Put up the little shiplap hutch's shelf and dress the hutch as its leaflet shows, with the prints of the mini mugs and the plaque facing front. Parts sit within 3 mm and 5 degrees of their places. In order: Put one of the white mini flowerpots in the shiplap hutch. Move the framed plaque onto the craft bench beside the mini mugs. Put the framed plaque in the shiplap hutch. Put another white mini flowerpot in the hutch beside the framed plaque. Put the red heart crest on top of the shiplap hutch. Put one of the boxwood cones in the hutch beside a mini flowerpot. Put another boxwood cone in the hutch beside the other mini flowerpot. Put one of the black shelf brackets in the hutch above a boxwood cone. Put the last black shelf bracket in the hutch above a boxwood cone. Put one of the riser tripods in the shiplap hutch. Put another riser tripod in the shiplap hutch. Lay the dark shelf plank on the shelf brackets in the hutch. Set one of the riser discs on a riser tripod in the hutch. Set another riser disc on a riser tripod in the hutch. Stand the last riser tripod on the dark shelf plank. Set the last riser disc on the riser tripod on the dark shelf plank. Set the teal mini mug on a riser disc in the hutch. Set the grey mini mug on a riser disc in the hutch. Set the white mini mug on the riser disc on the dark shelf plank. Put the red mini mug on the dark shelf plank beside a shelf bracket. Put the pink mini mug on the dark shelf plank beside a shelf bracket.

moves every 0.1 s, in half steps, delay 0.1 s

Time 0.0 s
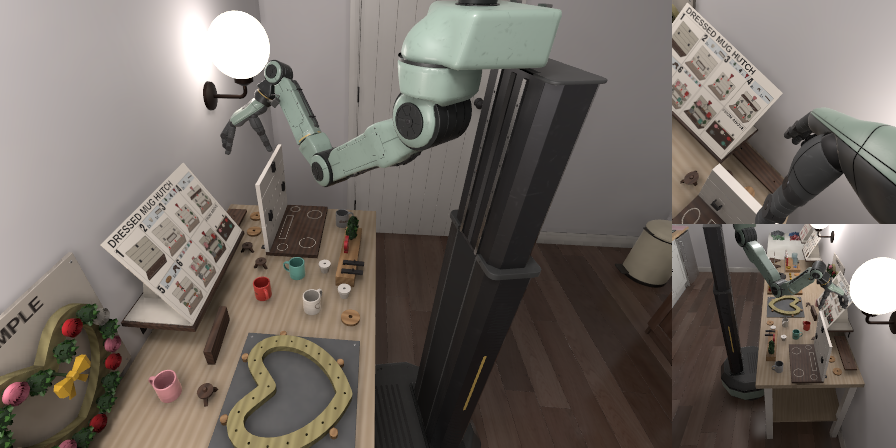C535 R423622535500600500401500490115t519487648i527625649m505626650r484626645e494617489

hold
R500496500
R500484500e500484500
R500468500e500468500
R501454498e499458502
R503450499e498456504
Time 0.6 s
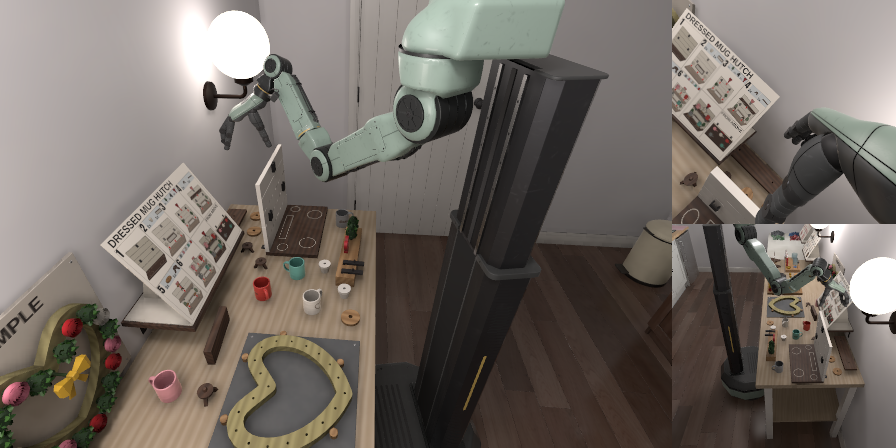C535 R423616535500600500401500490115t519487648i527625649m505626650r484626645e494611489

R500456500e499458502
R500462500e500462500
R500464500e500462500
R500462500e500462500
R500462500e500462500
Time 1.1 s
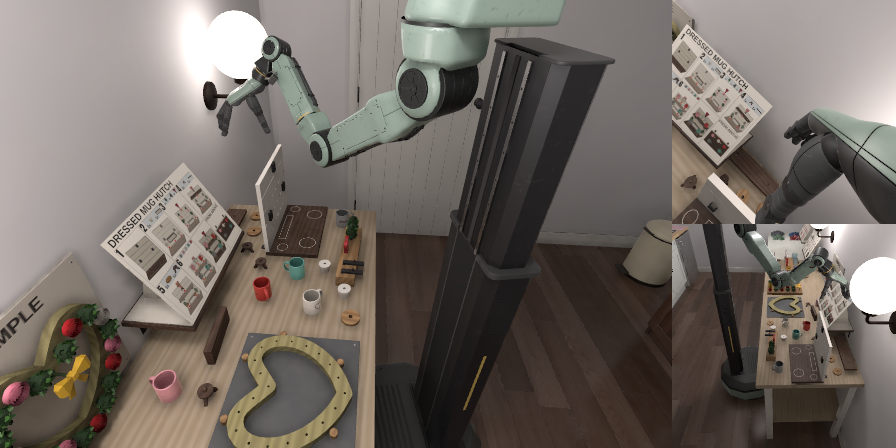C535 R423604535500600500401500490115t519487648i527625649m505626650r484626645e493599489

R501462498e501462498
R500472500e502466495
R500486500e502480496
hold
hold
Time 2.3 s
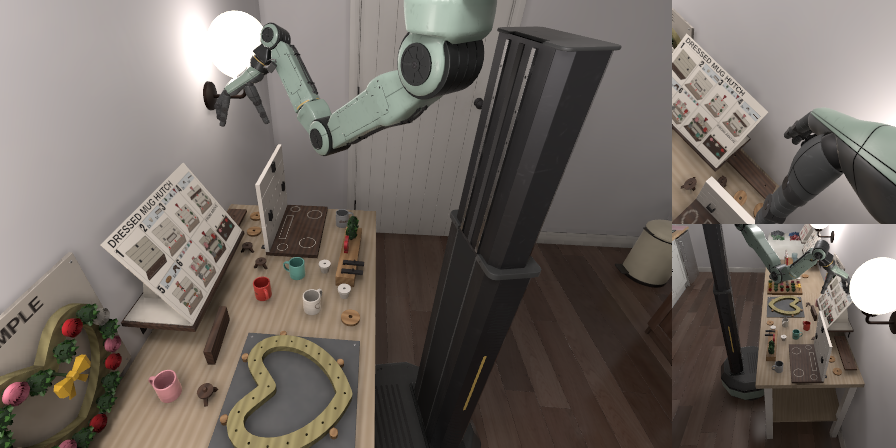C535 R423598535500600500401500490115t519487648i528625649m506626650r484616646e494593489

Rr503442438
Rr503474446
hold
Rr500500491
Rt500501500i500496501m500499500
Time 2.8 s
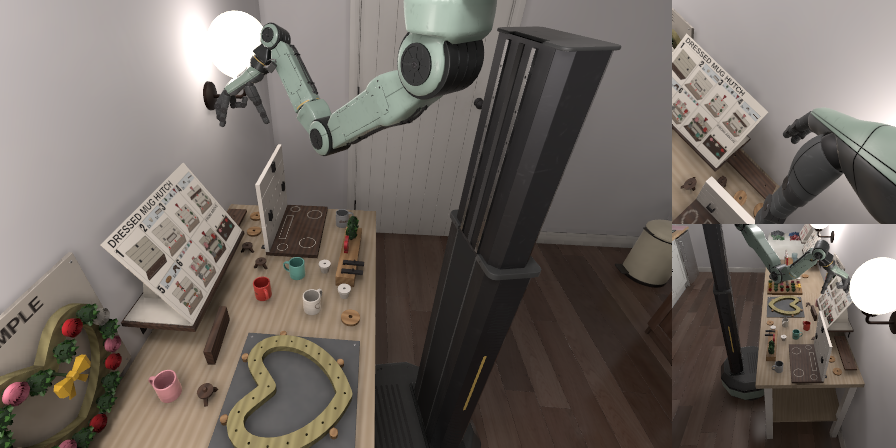C535 R423598535500600500401500490115t519487647i530625649m508626650r487549581e494593489

R511502500t500504501i500493501m500496500r500500499
R525506503t500507501i500490501m500492500
R541522501500508500500t500510501i501490500m500490500
R555540501498516499500t500511500i501490499m500489500
R563560498496524500500t500511500i500490500m500489500
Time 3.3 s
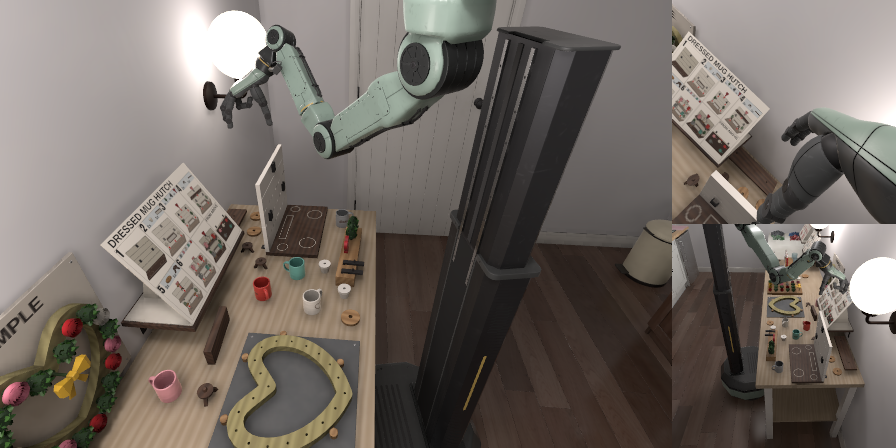C535 R428600536500600500400500492103t520494649i530614650m508618650r487548580e497596488

R564572494497528501500t500511500i500490500m500489500
R567578489498528499500t500511500i500489500m500489500
R564578485496528498500t500511500i500489500m500489500
R561580482496526498500t500510500i500496500m500490500
R557582480498524499500t500503500i500496500m500495500
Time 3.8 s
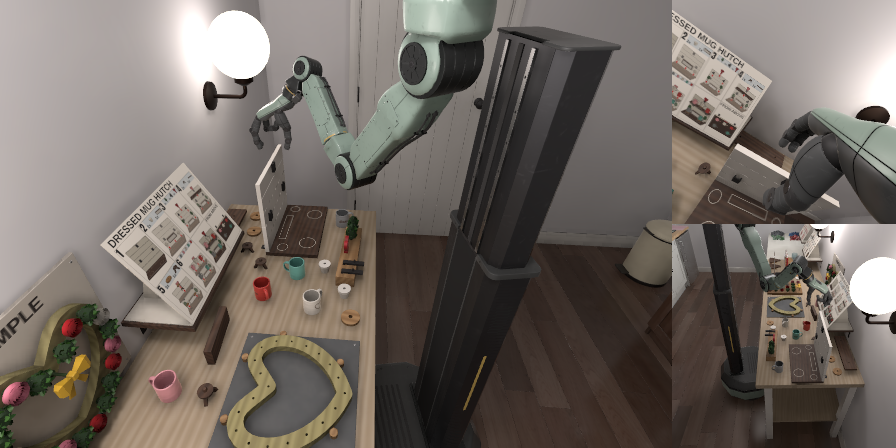C535 R448622533499600497402500521066t520513649i531596650m508600650r487548580e515618472

R556582477497522501500t500503500m500496500
R554584474497522501500t500499500i500499500m500499500
R551584470498522499500t500507499i500496499m500496499r500500498
R550584468498522499500t500501500i500499500m500499500r499500500
R549584465498522499500t500504500i500498500m500498500r499500500
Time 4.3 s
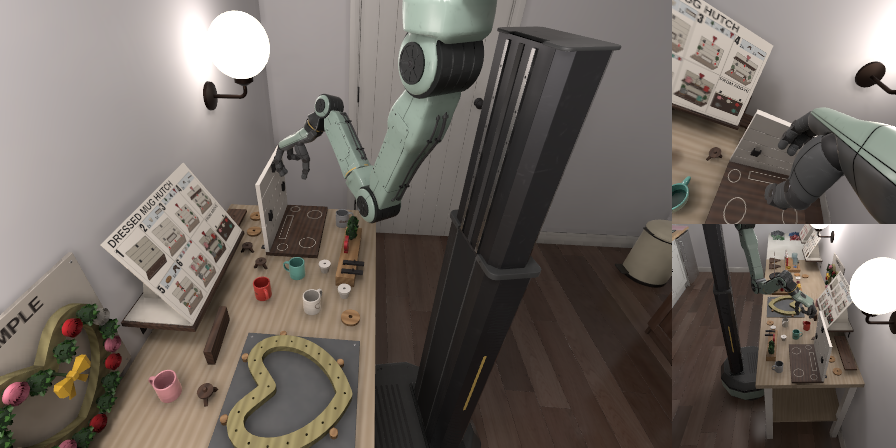C535 R463646525497600495409500542056t520518648i531593650m508594649r487549579e530630450

R548584462500522500500t500499500i500502500m500501500r500500501
R544584461499522502500m500501500
R541584457497522501500
R538584456497524501500
R536584455500524500500
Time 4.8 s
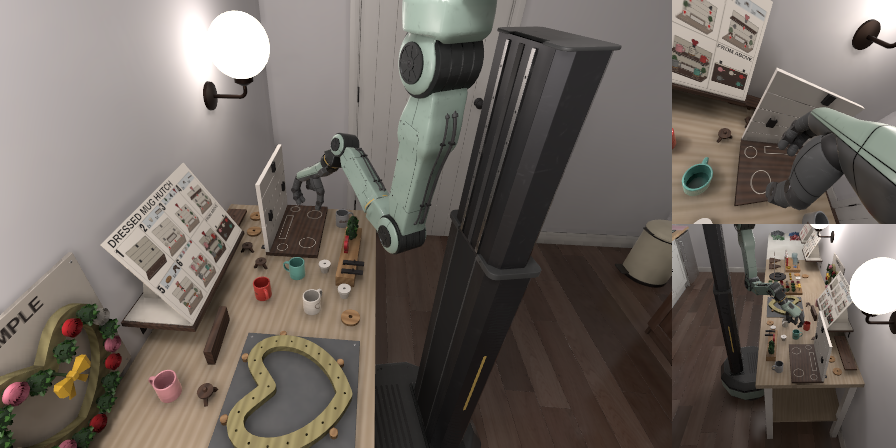C535 R475669514495600493421500561057t520518648i531594649m508594650r487548579e542634426

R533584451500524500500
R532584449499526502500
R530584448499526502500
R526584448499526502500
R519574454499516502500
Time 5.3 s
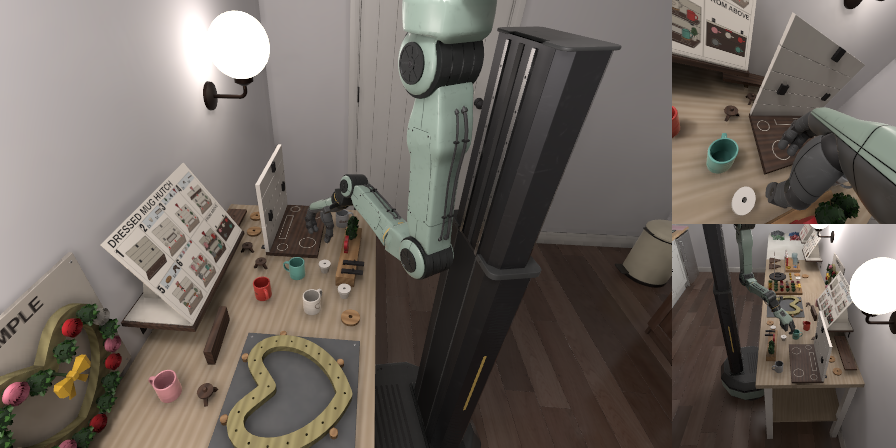C535 R483691502492599493436500577057t520518648i531594649m508594650r487548579e550633409

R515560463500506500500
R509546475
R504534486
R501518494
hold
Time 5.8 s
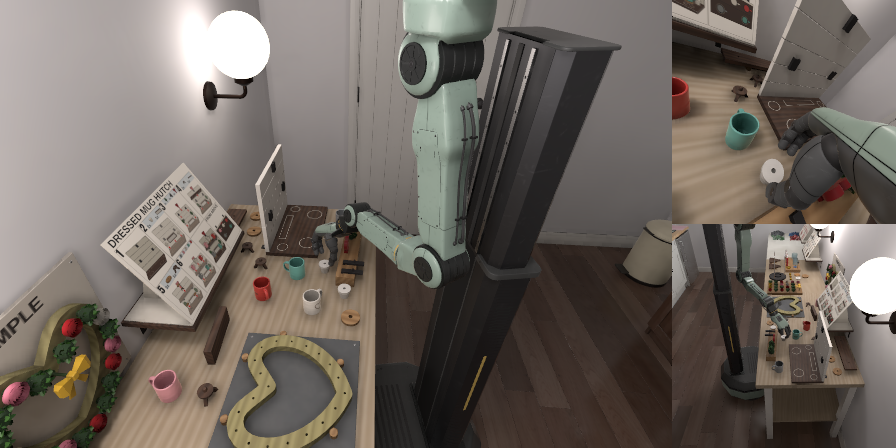C535 R487707493492599494442500582057t520518648i531594649m508594650r487548579e555632402

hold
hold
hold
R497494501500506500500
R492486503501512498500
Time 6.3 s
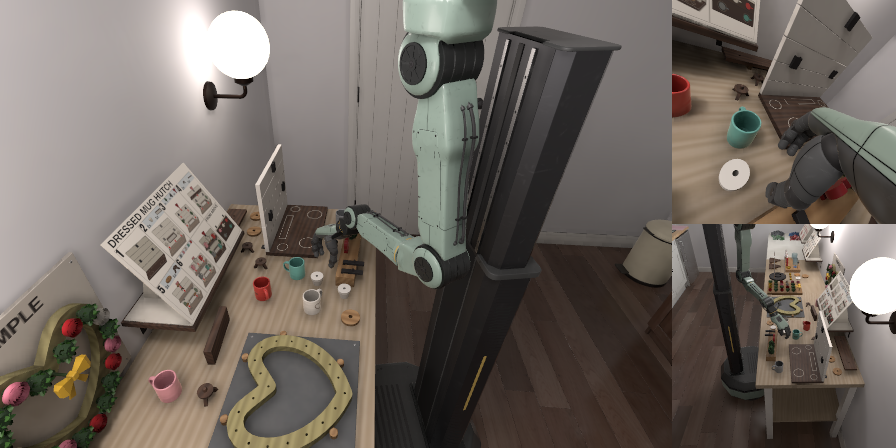C535 R487707493491599494443500582057t520518648i531594649m508594650r487548579e556632402

R478478505501518498500
R465472510501524498500
R450468514503528499500
R438468516501528498500
R431468517501530498500
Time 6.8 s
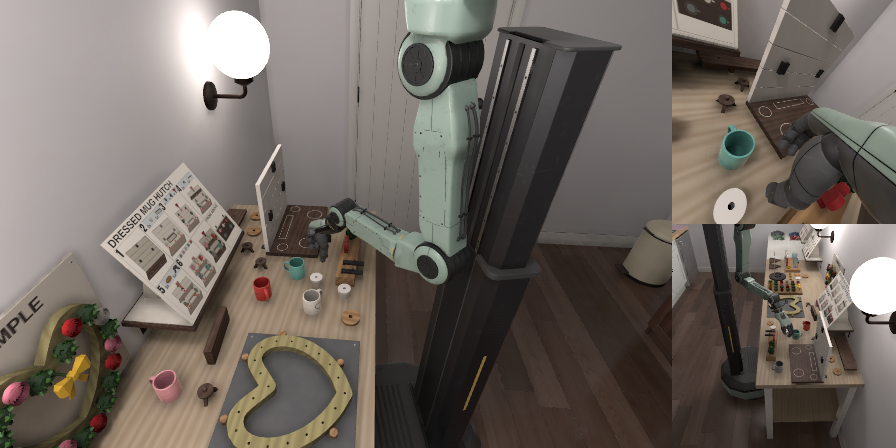C535 R479701495492600497459500591057t520518648i531594649m508594650r487548579e557632407

R424468518501532498500
R423470515499534497500
R430474508499534497500
R445480501499534497500
R461488493499534497500
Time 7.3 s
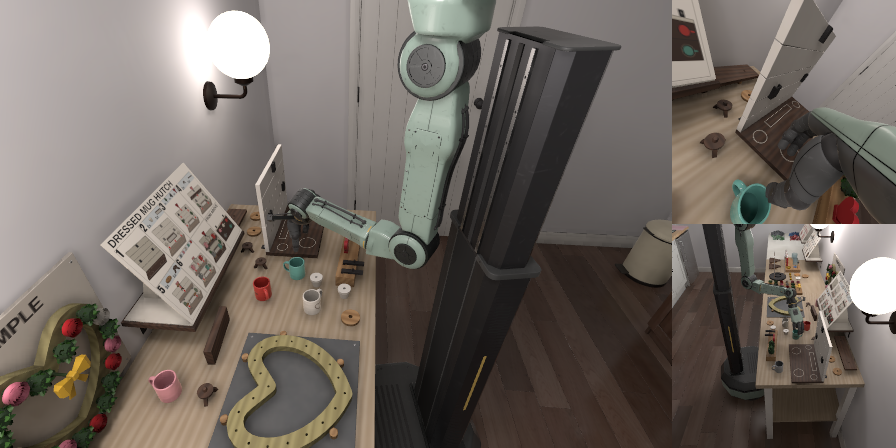C535 R458692499494600500493500600057t520518648i531594649m508594650r487548579e539634425

R480496486499534497500
R503502479499534497500
R522510471499536497500
R539518463499534497500
R552526458499534497500
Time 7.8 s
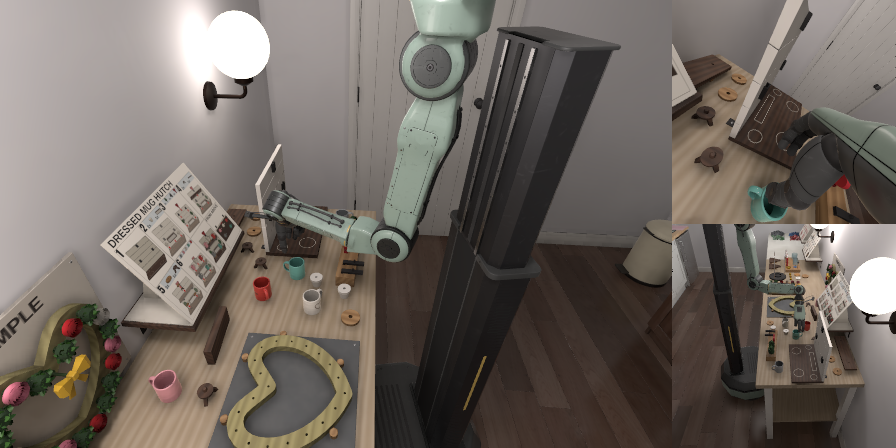C535 R456692495496600501525500597057t520518648i531594649m508594650r487548579e534634427

R565532455497534497500
R571536455497534497500
R572538458497534497500
R562538465497532497500
R544534476497528497500
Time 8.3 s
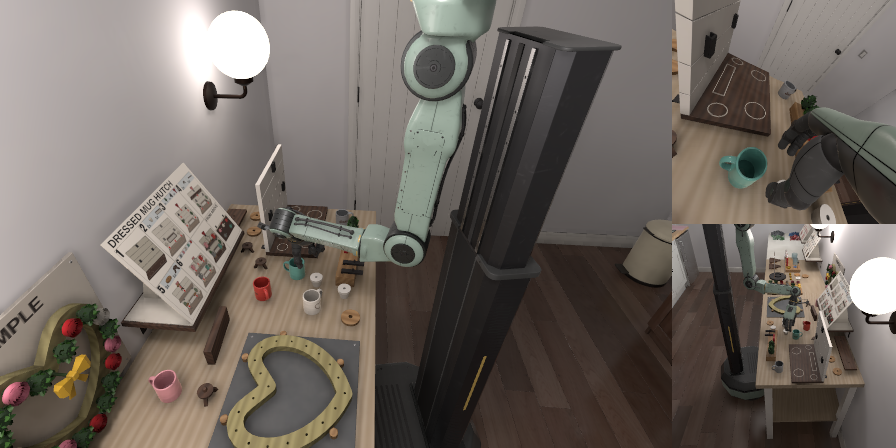C535 R476702482498600502558500582057t520518648i531594649m508594650r487548579e543635423

R524526485497522497500
R512518492496516498500
R505510498498510499500
hold
hold
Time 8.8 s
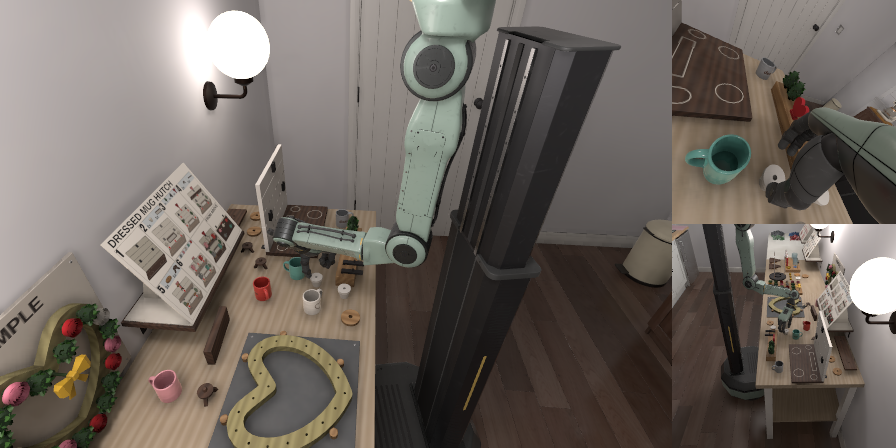C535 R481707479500600500570500571057t520518648i531594649m508594650r487548579e542635423

R497494492
R495490487
R495498487
R495508487
R497508492
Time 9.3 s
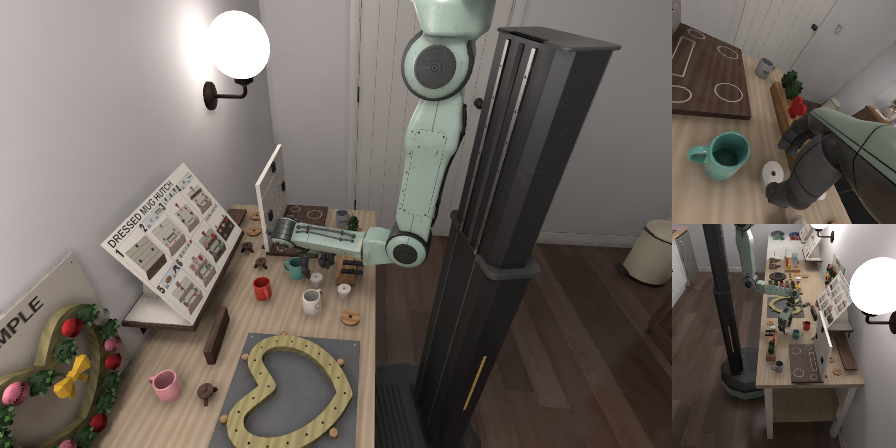C535 R480706476500600500570500571057t520518648i531594649m508594650r487548579e541635423

hold
hold
R499508502
R499518502498502499500
R498520499
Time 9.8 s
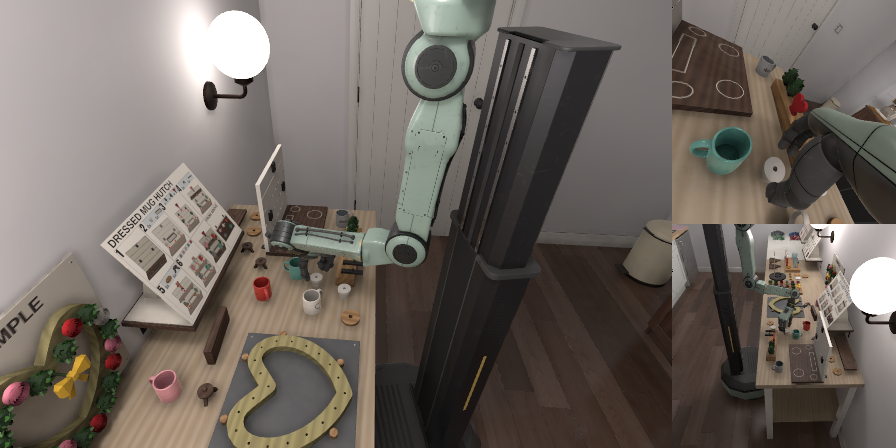C535 R480708476500600500570500571057t520518648i531594649m508594650r487548579e541635423

R498520499t500502500i500499500m500499500
R500516500t500505500i500496500m500495500
R502510501
R500506500t500504500i500496500m500495500
Rt500504500i500496500m500495500
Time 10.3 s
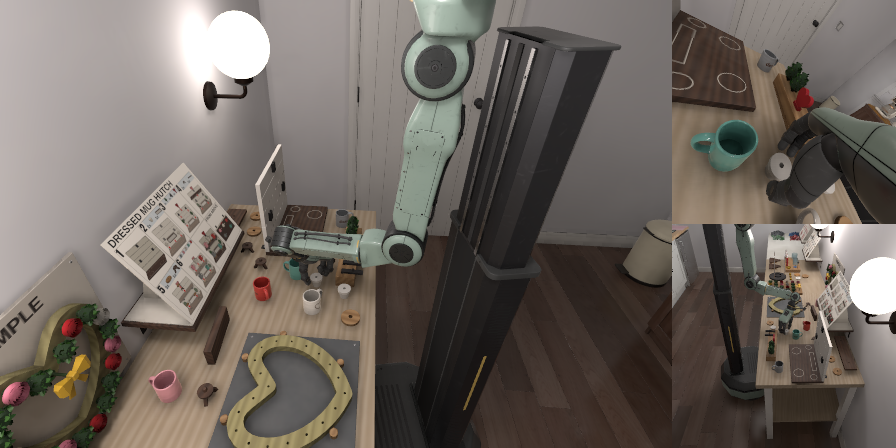C535 R480713476501600499571500571050t520522648i531591649m508591650r487548579e539634424

Ri500496500m500495500
Rt500503500i500496500m500495500
Rt499503500i500496500m500495500
Rt499503500i500496500m500495500
Rt500503500m500495500
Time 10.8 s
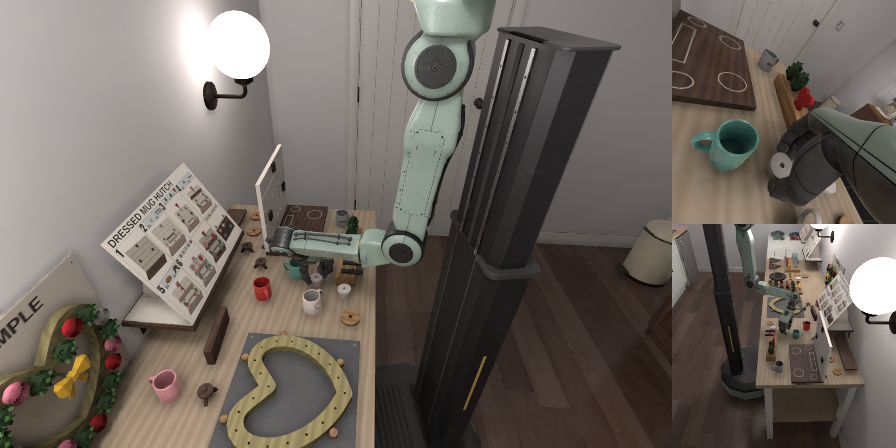C535 R479713476500600499571500571039t520526648i531585649m508584650r487548579e539634424

Rt500499500i500496500m500501500
hold
Ri500497501
R502498501t500502500i500501500m500498500
R501486503500496500500t500507499i500499499m500496499r500500498
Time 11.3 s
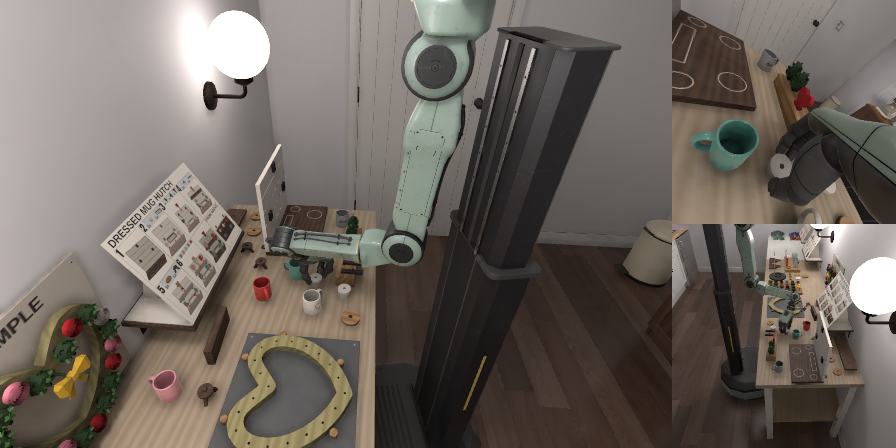C535 R480713476500600499571500571038t519525649i531581650m508583650r487548579e539634424

R502474510500492500500r500500496
R505460528500488500500m500496499
R506450551500486500500t500506499i499498500r500500496
R498448572502484501500t500507499m500495499r500500497
R492450586502482501500t500508499i499497500r500500497
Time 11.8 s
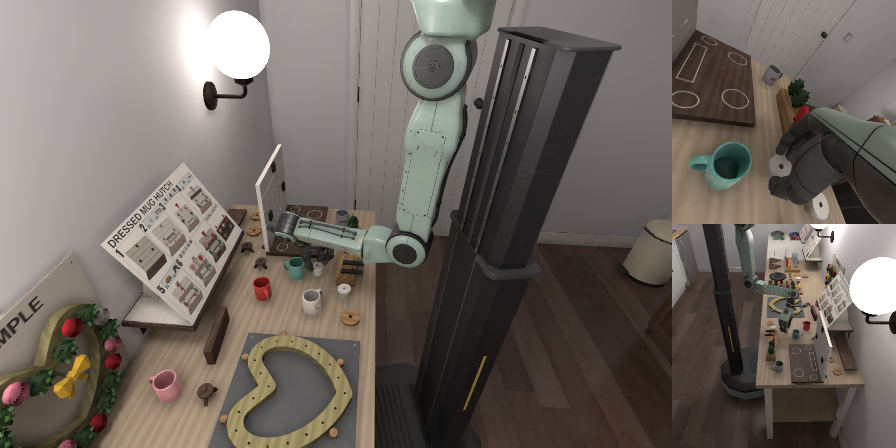C535 R480702486500600499562501579034t520528648i530581649m508582650r487549574e542635423

R480456592500482500500t501509498m500494498r500501497
R467464593501482498500t501511498i500496499r500501497
R449476589503482499500t500512498m500493497r500501497
R435488580502482501500t500511498r500501497
R421502567502482501500t500512498i499495499m500492498
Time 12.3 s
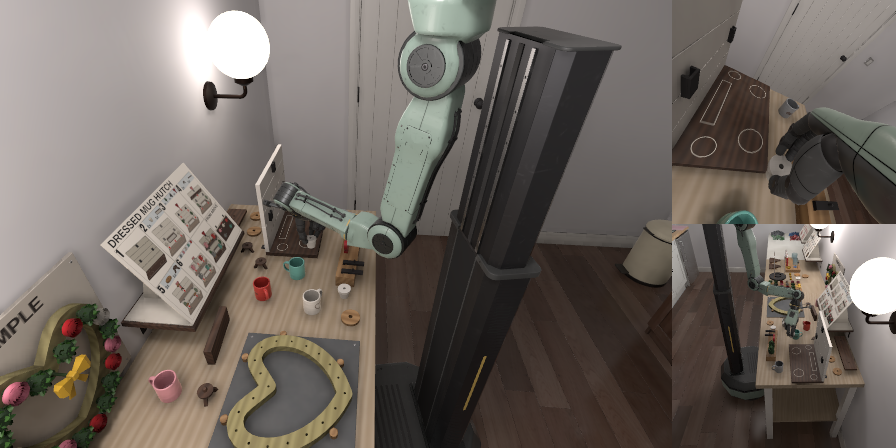C535 R471694509501600498549501587033t520529648i531580649m508582650r487550570e532634430

R413516555502480501500r500501498
R409528540502480501500
R415536527502482501500
R434538514504484502500
R454536504501486503500
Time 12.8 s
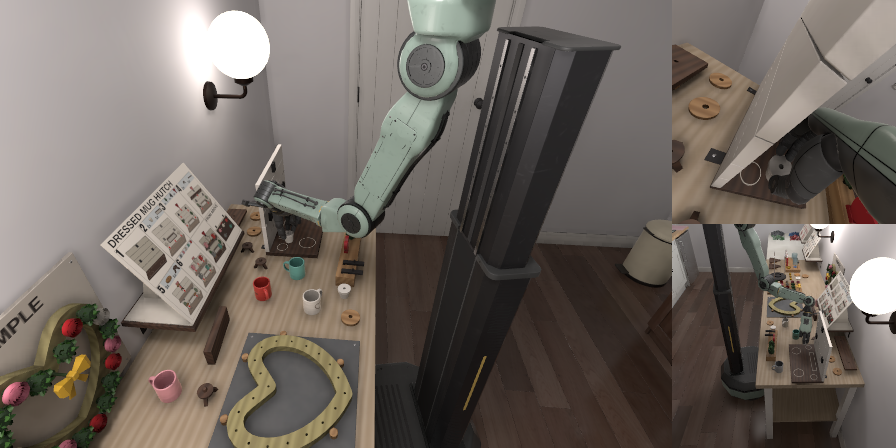C535 R448701522502600499531500595033t520529649i530580649m508581650r487551568e511627444

R477530498501488503500
R490520498
R499512497
Rt499510498i500497499r500501500
Rt499508499i500498500m499494498
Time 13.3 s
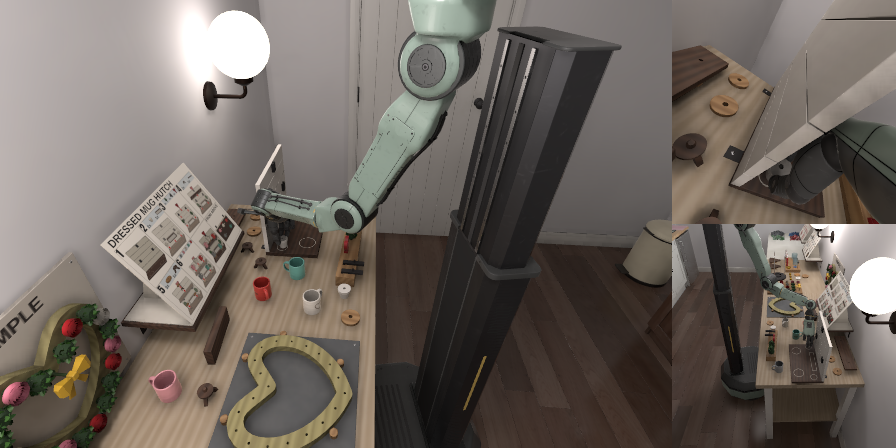C535 R444706522501600500526500597033t520529649i530580649m508581650r487551568e509626446

hold
R501500498499498502500
R501502498500498504500t500509498
R500504500502500505500
R500506500504500506500
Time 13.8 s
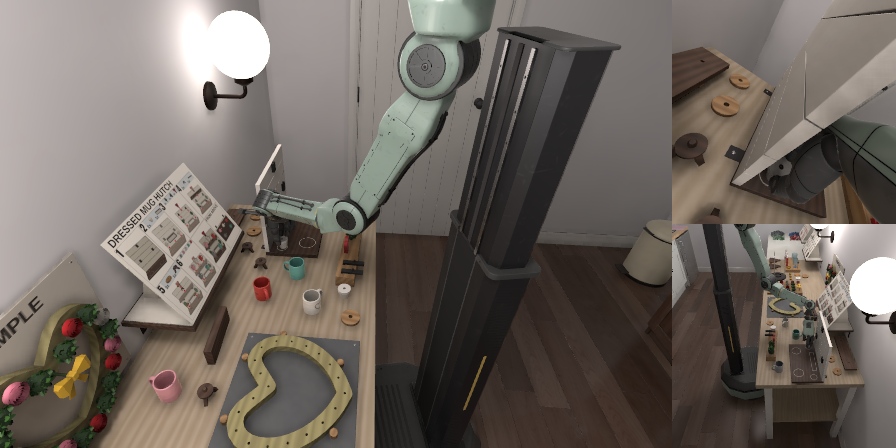C535 R445707522499600500525500597033t519528649i531580650m508582650r487552568e510626445

R502506501504500506500
R503506499
R501510498
Rt500511498i500497499m500493497
Rt501512498i500496499
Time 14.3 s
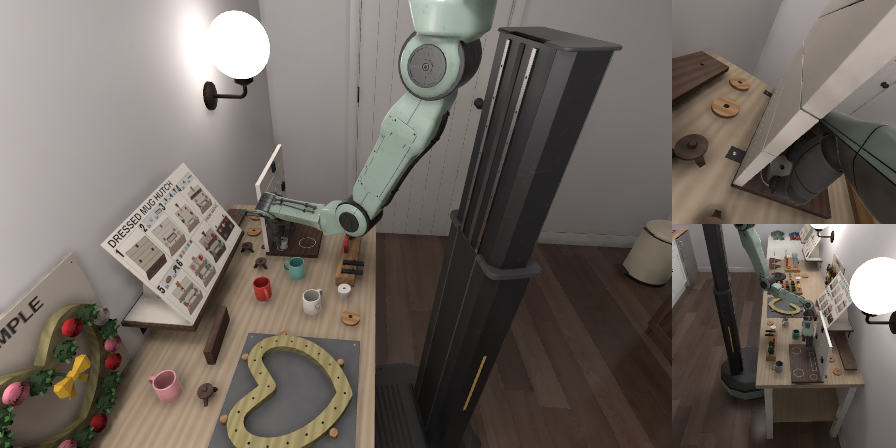C535 R445708522495600502525499597033t519528649i531579650m507581650r487552568e512627444

Rt501513498m500493498
R500506500t501513497
hold
R500504500
R500500500
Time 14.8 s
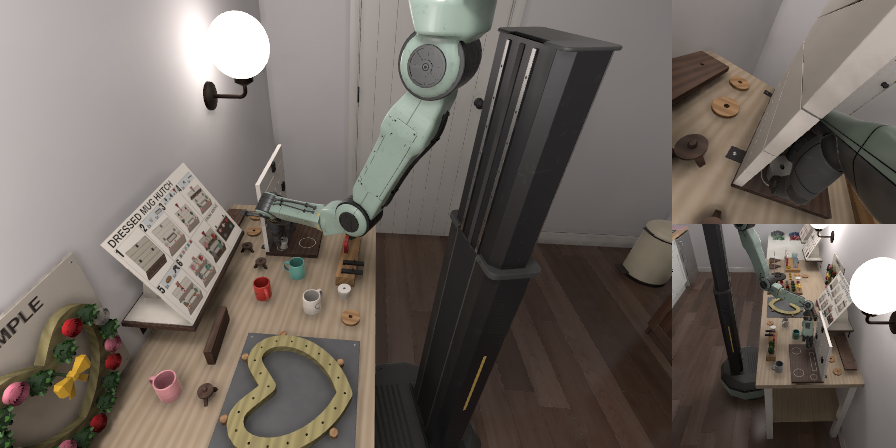C535 R445708522495600502525499597032t519529648i531579650m507581650r487552568e512627444

hold
hold
R499502502500500504500t501512498
R499504502m500492497
R500506500t501511498i499497499
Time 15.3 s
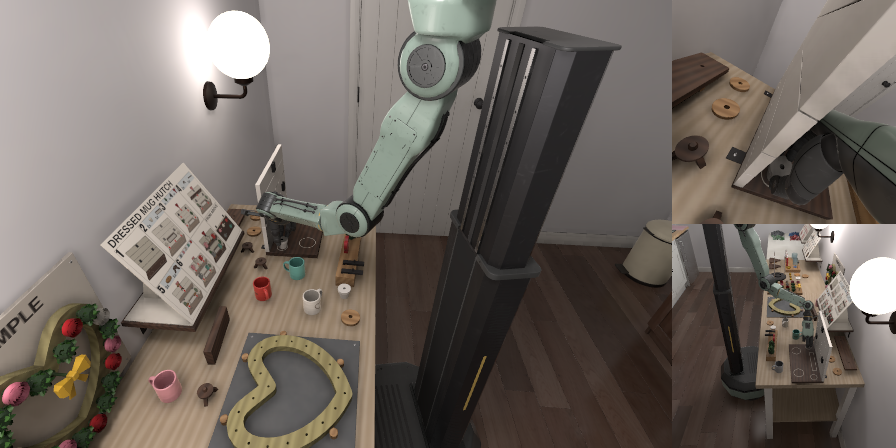C535 R444708522494600502525500597032t519529648i531579650m507581650r487552568e513628444

R499508502499500502500t501512498
Ri499497499
hold
Rt501513497
hold
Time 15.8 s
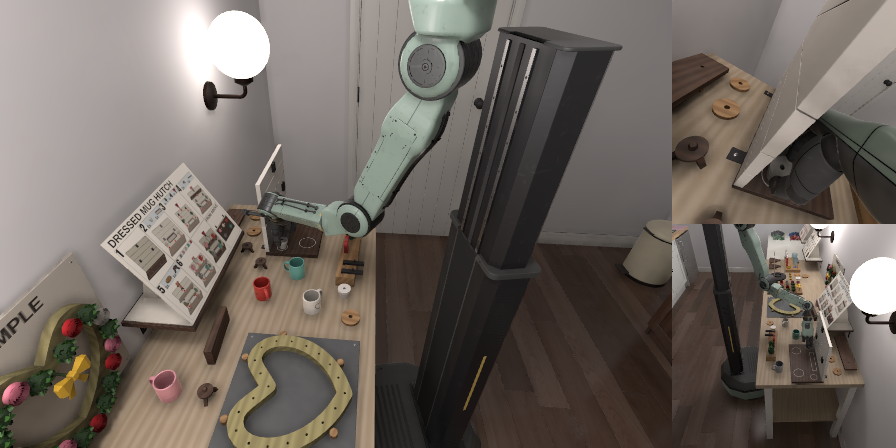C535 R444708522493600502525500597033t519528649i530579649m507581649r487552568e513628444

hold
R498504499
R498500499
hold
hold
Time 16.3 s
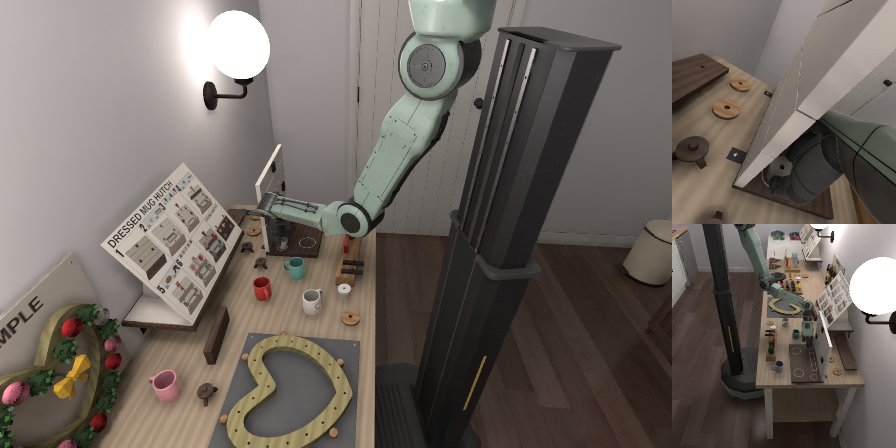C535 R444708522493600502525500597033t519528648i531579649m507581649r487552568e513628444

R500502500501500503500
R500504500503502503500
R500504500503502503500
R498506499
hold
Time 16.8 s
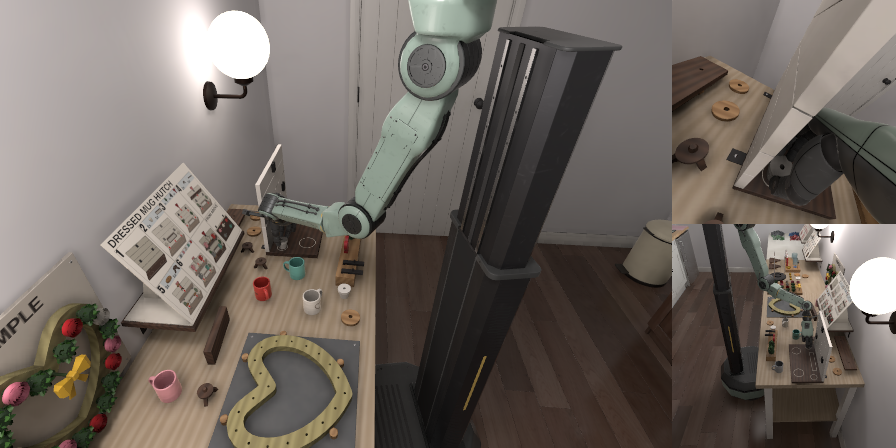C535 R444708522490599504526499597032t519528648i531579649m507581649r487552568e514628443

hold
Rt501510498m500495499
Rt500503500i500499500m500498500
Rt500499500i500501500m500501500
hold
Ri500501500m500501500
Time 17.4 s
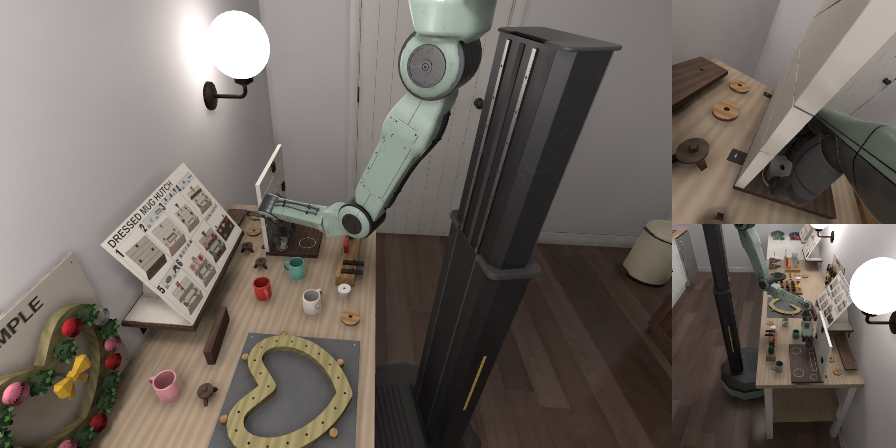C535 R444708522491599504526499597035t519527649i531580649m507582649r487552568e514628443

Rt500499500i500502500m500501500
Rt500497500i500503500m500503500
Rt500495500i500507500m500507500r500499503
Ri500507500r500499506
Rt501499500m501504500r500499506
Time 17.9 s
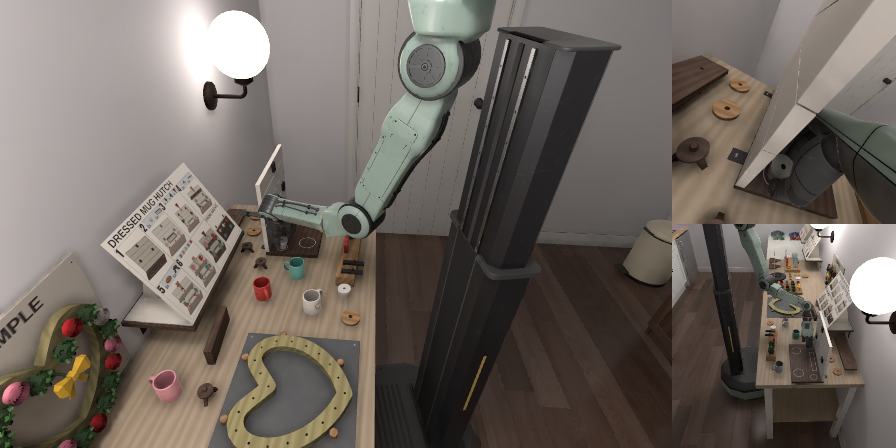C535 R444709522491599503526499597041t519524648i531583649m507585649r487552568e514628443

Rr500499507
R500492500t500498500i500505500m501504500r500499506
R500482500t500497500r500498505
R502476501
R502474501
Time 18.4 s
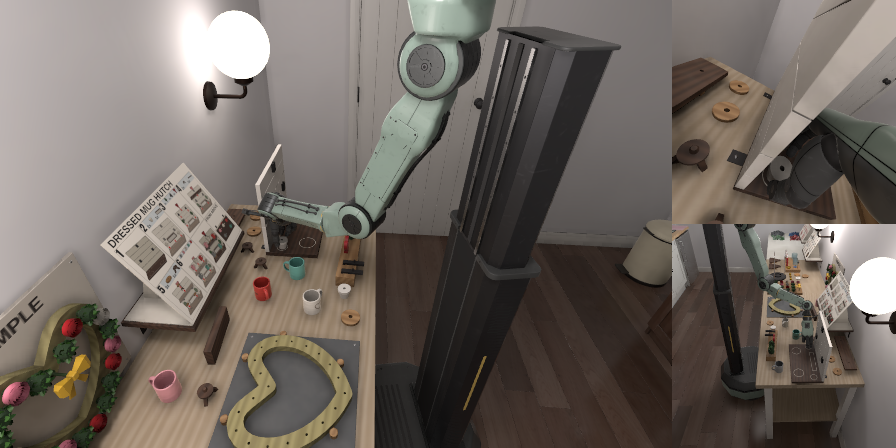C535 R444706522490599504526499597053t519520648i531592649m508593650r487549579e515628442

R501484498
hold
hold
hold
R504488502500494500500
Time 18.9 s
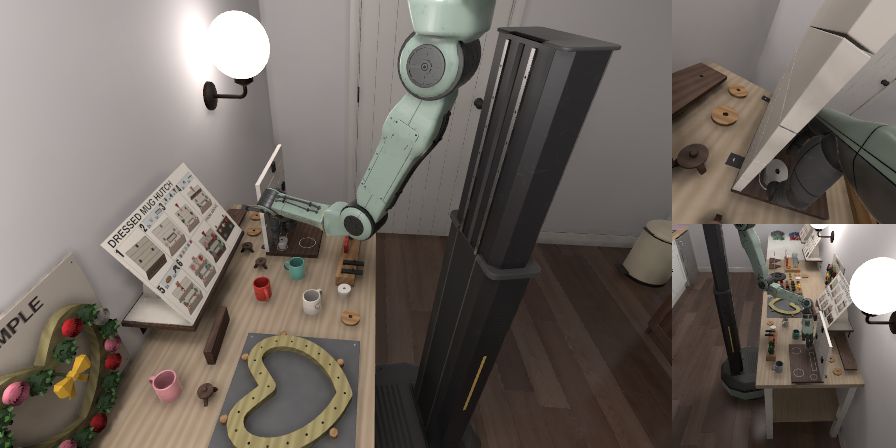C535 R444703522491599503526499597054t519520648i531593649m508593650r487548579e515629442

R510474502500488500500
R525456503502482501500
R540438505502476501500
R549424503500476500500
R554418498500476500500
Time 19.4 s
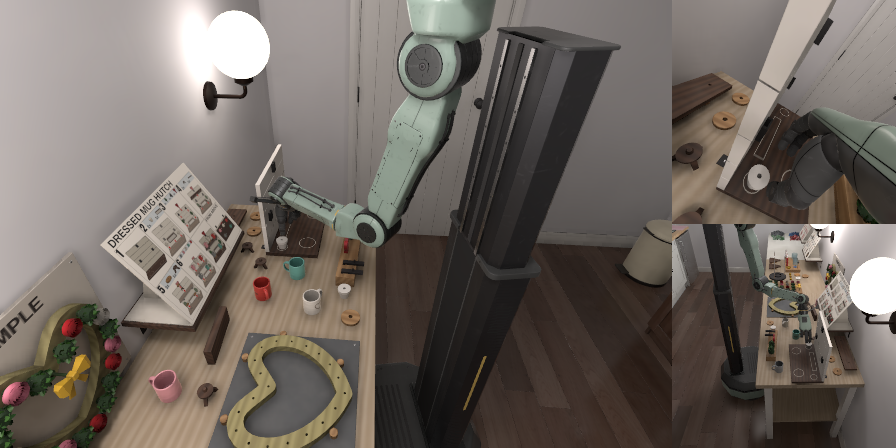C535 R452689523490599502508499600054t519520648i531593649m508593650r487548579e527632436

R550414492500476500500
R542412486498478499500
R532410477498476499500
R523410469500476500500
R511412461500476500500
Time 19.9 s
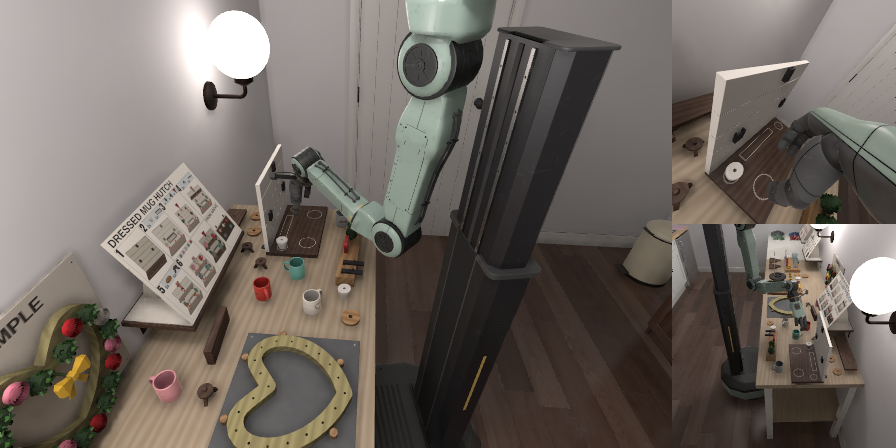C535 R463664518489599500485498599054t519520648i531593649m508593650r487548579e536634430

R497416453498474499500
R483424446499472497500
R473436444499470497500
R472460455498472499500
R477484468497476501500
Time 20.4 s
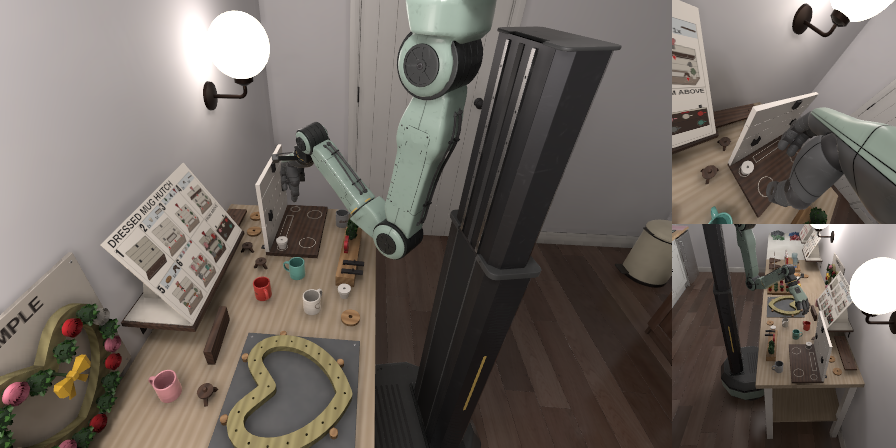C535 R459645504490600498460498592054t519520648i531593649m508593650r487548579e536634430

R486500483497484501500
R493508492498490499500
R496508498498494499500
hold
hold
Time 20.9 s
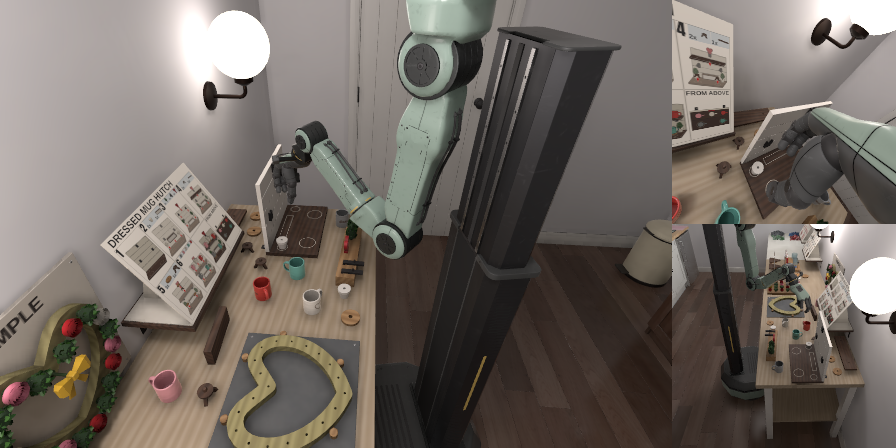C535 R457646501491599496451499587054t519520648i531593649m508593650r487548579e536634430

hold
B500500502
B499500507
B499500515
B498500523
R499498497 B498500530
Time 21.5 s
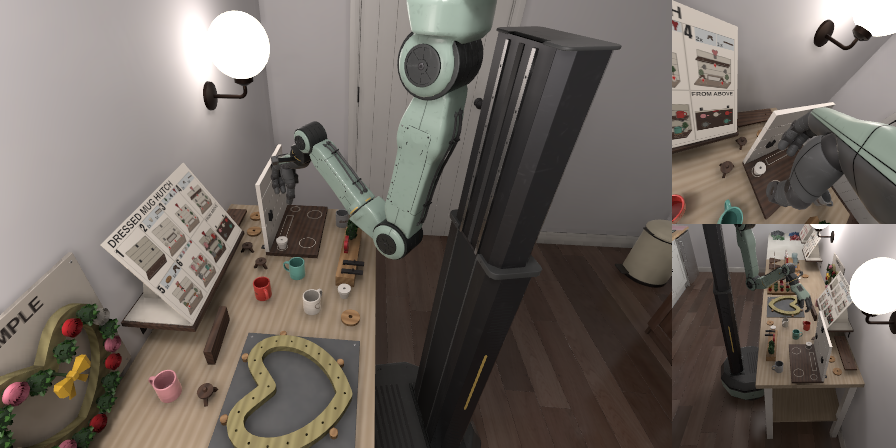C535 R455646498491599496449499586054t519520648i531593649m508593650r487548579e536634429

B497500536
B497500543
B496500549
R501500498 B496500554
B495500557
